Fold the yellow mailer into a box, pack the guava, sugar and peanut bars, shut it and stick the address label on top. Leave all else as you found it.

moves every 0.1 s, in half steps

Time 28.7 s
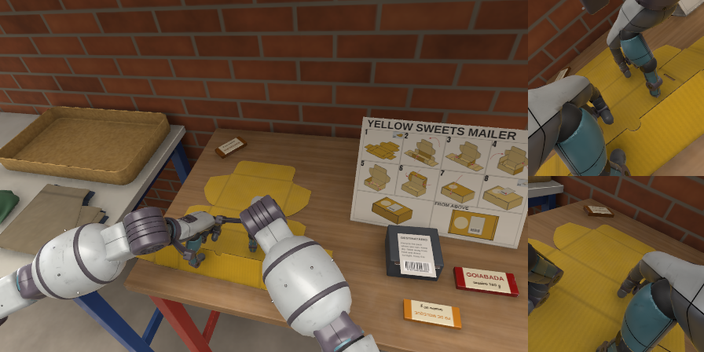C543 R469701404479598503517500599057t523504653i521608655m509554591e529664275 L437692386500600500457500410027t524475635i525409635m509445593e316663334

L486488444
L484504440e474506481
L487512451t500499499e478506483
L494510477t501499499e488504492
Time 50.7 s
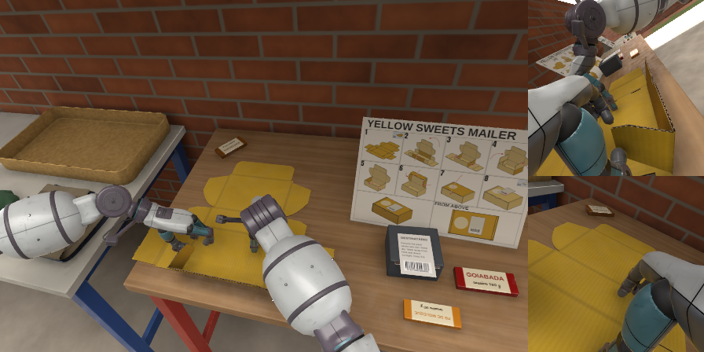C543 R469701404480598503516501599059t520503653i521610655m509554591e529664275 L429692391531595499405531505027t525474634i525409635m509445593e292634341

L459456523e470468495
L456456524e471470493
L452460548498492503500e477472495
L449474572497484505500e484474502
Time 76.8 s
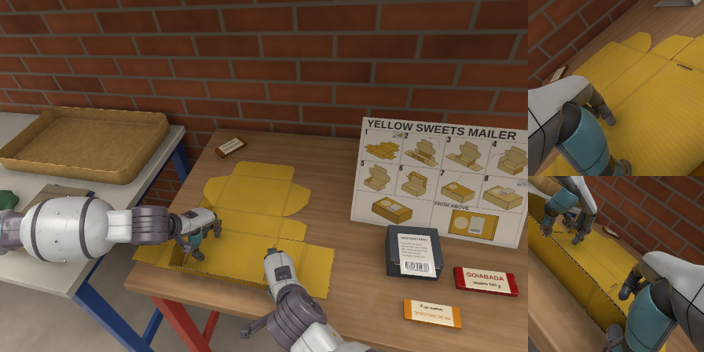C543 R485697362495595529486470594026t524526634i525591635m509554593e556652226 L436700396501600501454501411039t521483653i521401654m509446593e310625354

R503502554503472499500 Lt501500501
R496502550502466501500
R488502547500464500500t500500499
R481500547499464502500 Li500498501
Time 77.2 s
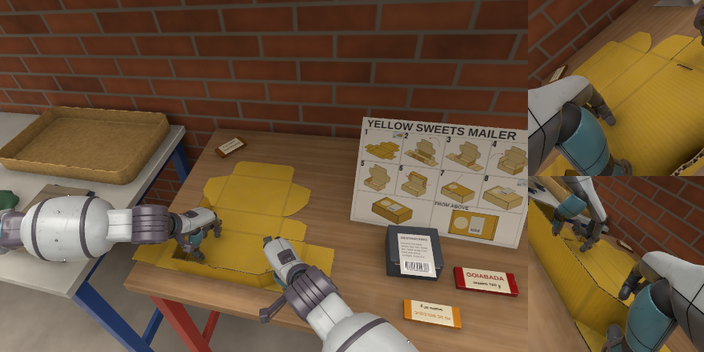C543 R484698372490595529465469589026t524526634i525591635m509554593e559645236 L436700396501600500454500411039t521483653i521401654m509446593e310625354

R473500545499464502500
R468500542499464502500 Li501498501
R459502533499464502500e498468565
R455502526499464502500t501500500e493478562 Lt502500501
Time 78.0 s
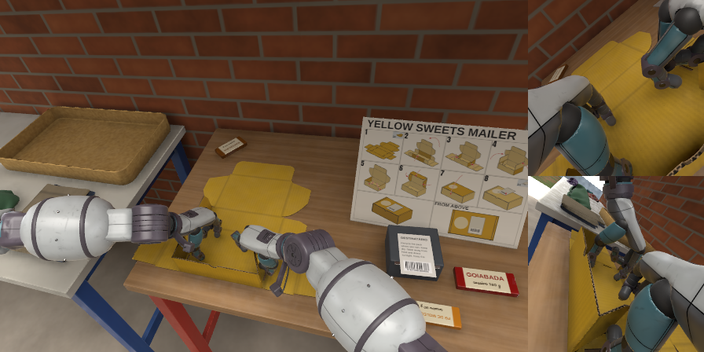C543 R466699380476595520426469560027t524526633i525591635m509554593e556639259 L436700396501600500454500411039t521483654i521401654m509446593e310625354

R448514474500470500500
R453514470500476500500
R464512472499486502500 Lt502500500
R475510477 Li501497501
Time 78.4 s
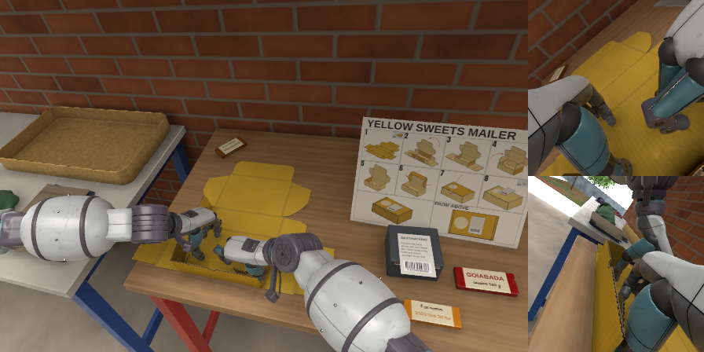C543 R456701373473595516417469547026t524526633i525591635m509554593e554642261 L436700396500600500454500411039t521483654i521401654m509446593e310625354

R487506487
Rt501500501 Lt502500500i501496501
hold
R501504506t502500501 Li500496500
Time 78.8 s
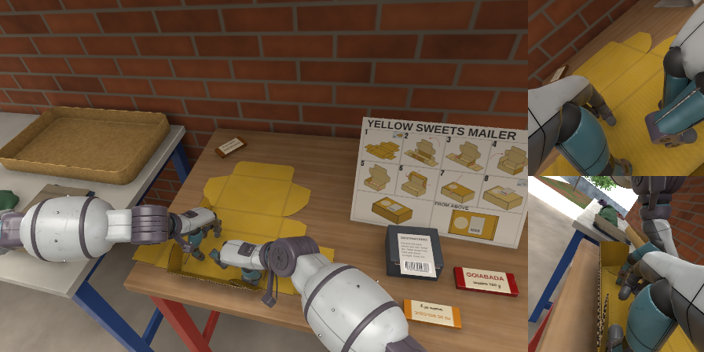C543 R455701371473595516417469546026t523526633i525591635m509554593e554642260 L436700396501600501454501411039t521483653i522402655m509446593e310625354

R520494520
R541482536t503500500e503484509 Li500496500
R553472546 Li500496500
R553468544
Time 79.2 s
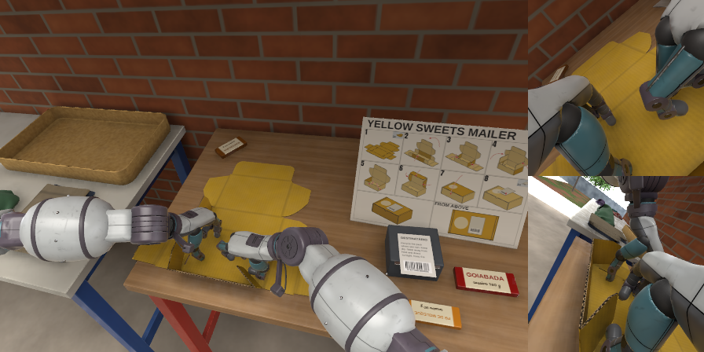C543 R461697376473595516417469546026t525526634i525591635m509554593e554640262 L436700396501600500454501411039t521483653i521401655m509446593e310624354

R538456529t499500500
R525440514 Lt502501500
R516430505
R512434503e516464501
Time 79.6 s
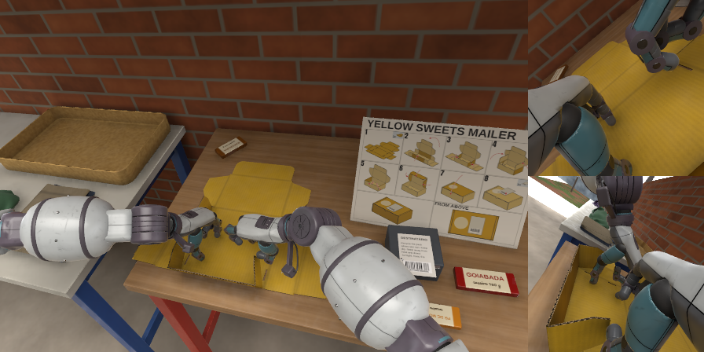C543 R467685380473595516417468547026t524526634i525591635m509554593e556636262 L436700396501600500454501411040t521483653i521401654m509446593e310625354

R508460503
Lt502501501
hold
Li501495501
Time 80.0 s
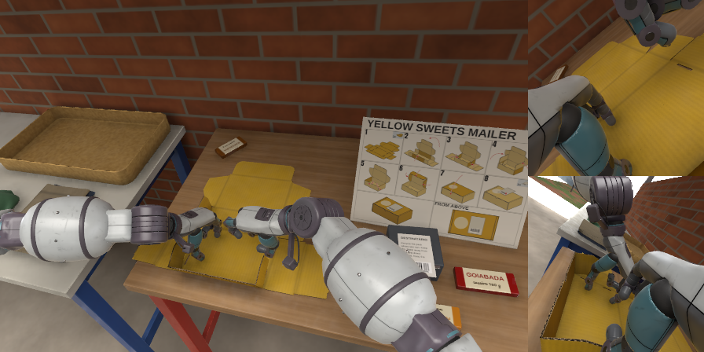C543 R468680379473595516417469547026t524526634i525591635m509554593e558632262 L436700396501600500454501411039t521483653i521401654m509446593e310624354

R501504506
hold
R501504506
R503508509 Lt501501501
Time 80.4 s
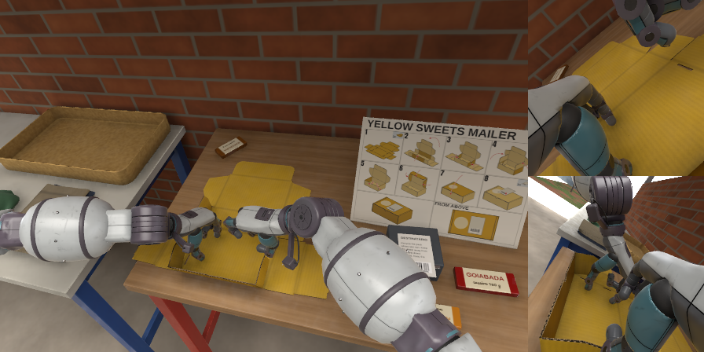C543 R468680380473595516417469547026t524526634i525591635m509554593e558633263 L435700396501600500454501411039t522483653i522401655m509446593e310624354

hold
Li500495500
hold
Lt502502500
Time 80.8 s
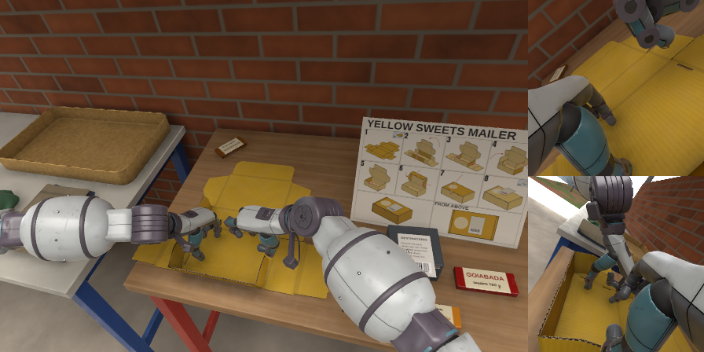C543 R468680380473595516417469547026t524526634i525591635m509554593e557633263 L436700396501600500454500411039t521483654i521401655m509446593e310624354

R501504503500502500500
R493504496500514500500
R488504485500528500500 Lt503502500
R484504477502536501500
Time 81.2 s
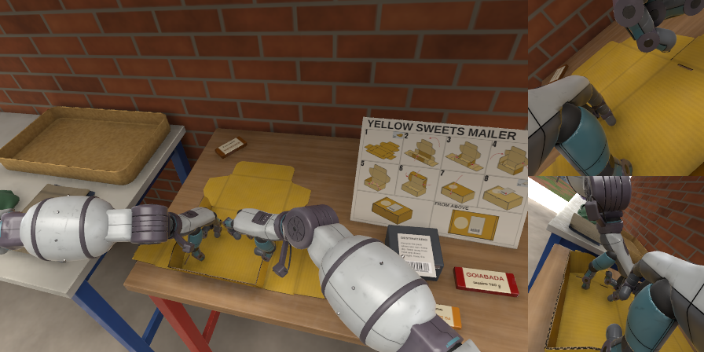C543 R466680378475595519424469557026t524526634i525591635m509554593e559632260 L436700396501600500454501411040t522483653i522401654m509446593e310624354

R482502476503536502500 Li500494501
R480504475503536502500
R480504475503536502500 Lt503502501
R483504475503538502500
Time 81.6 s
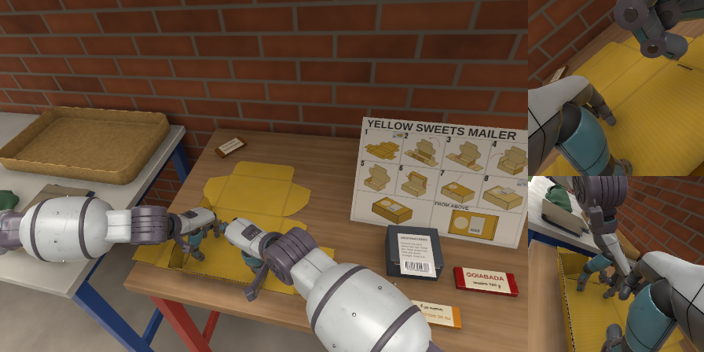C543 R462680373480594527441467574026t524526634i525591635m509554593e562632253 L435700396501600501454501411039t522483653i521401655m509446593e310625354

R483504475503538502500e490548465
R483504475502538501500
R483504475502538501500
R485504476502538501500
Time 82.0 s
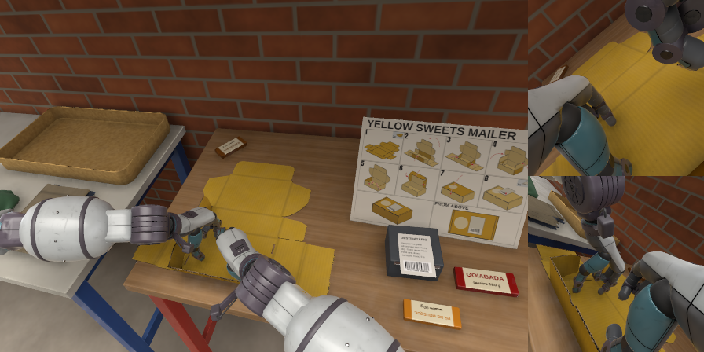C543 R459680368486594532460465585026t524526634i525591635m509554593e558642246 L436700396501600501454501411039t522483653i521401655m509446593e310625354

R486504474503538499500
R486504474503538499500 Li500493500
R484506473503540499500
R486510474503538499500 Li499493500
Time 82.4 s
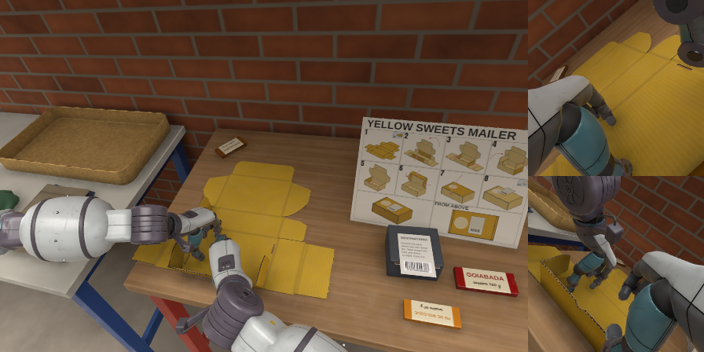C543 R456680361495593537488463592026t524526634i525591635m509554593e551656242 L436700396501600500454501411039t522483653i521401655m509446593e310625354

R485520479501534498500 Lt503503501
R487552491500524500500e457554493
R486580507e465542492 Li500493500
R496568524
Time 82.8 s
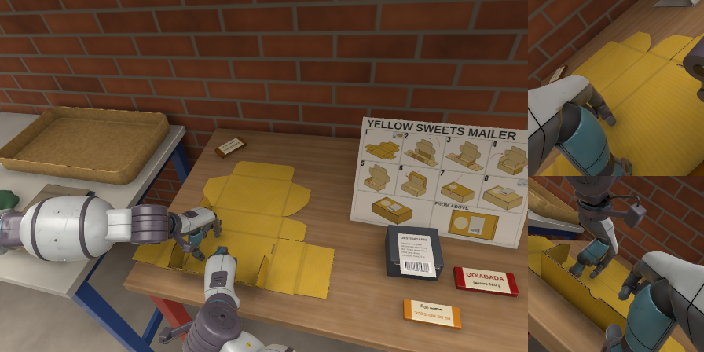C543 R453690359499593538501462593026t524526634i525591635m509554593e543667240 L436700396501600500454500411039t521483654i521401655m509446593e310624354

R505528537
R513502542
R512496544 Lt503504500
R512496544 Li500493500
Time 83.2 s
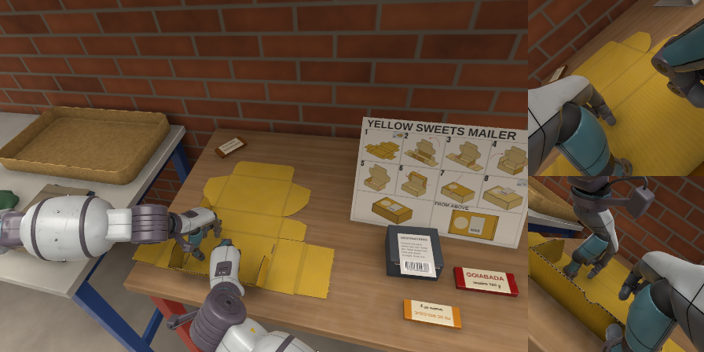C543 R455691367500593538501462593026t524526634i525591635m509554593e541668244 L436700396501600500454500411039t522483653i521401655m509446593e310624354

R510496540
R510500535
R509502530t500500499
R507504519e502494511
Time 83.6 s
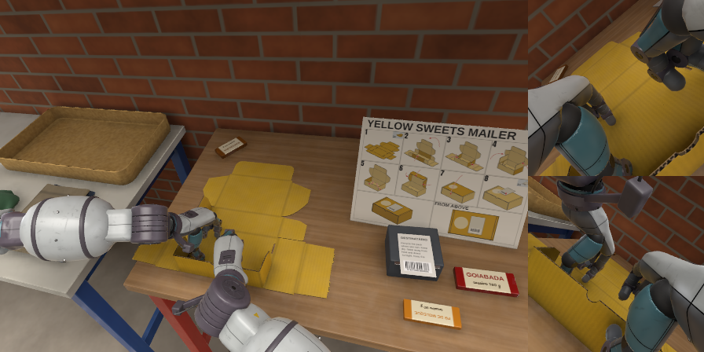C543 R457690373500593537501463593027t525525633i525591635m509554593e540667248 L436700396501600500454500411039t522483653i521400654m509446593e310624354

hold
R501504503
R498504499
R498504496t499501500
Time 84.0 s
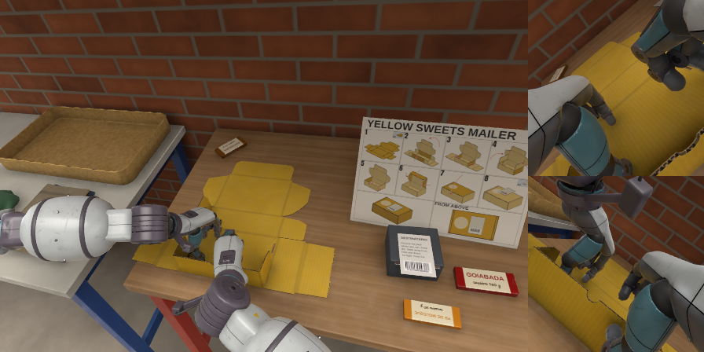C543 R457690372500593538501462593026t524526633i525591635m509554593e540667248 L436700396501600500454500411039t522483653i521400654m509446593e310625354

R500504493 Lt502505501
R498504492
R499502490
R506486483
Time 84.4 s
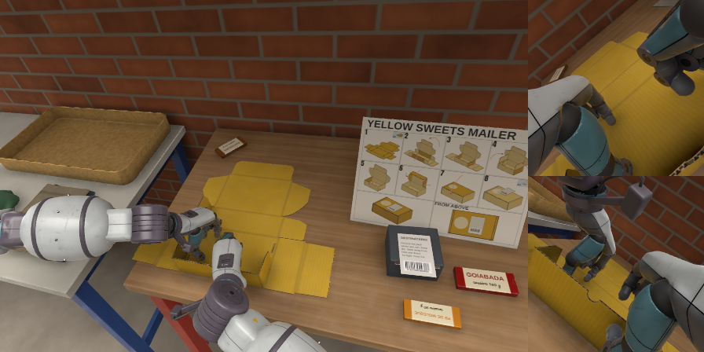C543 R456690370500593538501462593026t524526633i525591635m509554593e541667247 L436700396501600500454500411039t522483653i521400654m509446593e310624354

R517466473
R527452472 L499532497t502506500
R536452481498498499500e540456486
R553468513497490498500e549438494
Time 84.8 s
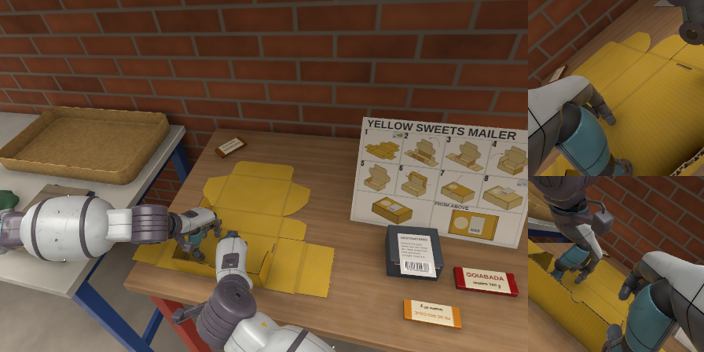C543 R462680365500593538499462593026t524526633i525591635m509554593e547662243 L436700396501600500454500411039t522483653i521400654m509446593e310625354

R572492547492480497500 Li499494500
R583506568491474499500
R588508571491472499500 Li500495501
R587506568491470499500
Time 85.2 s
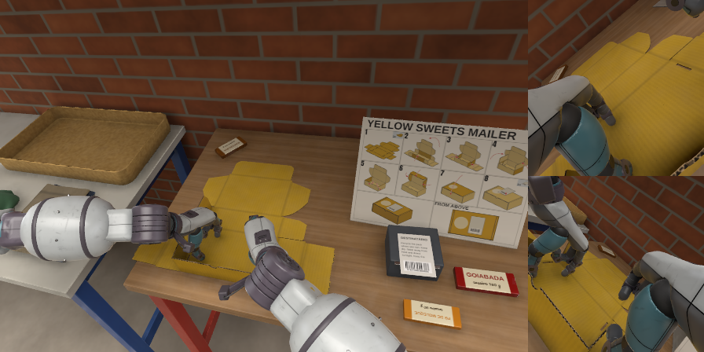C543 R478681376496595532482468593026t524526633i525591635m509554593e556647244 L436700396501600500454501411040t522484653i521401655m509446593e310625354

R586504570493470500500
R582508572493472500500
R582512576494472498500 Li500494500
R576514582492472497500
